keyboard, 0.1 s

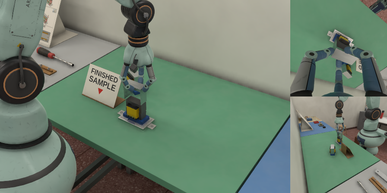R -34 611 961, -1 100 1, -79 -2 62, 31, tips 0 -22 146, 22 13 146, -21 13 146. Base. Camera 757, -1 56 83, 100 2 0

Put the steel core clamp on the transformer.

> f2 x16
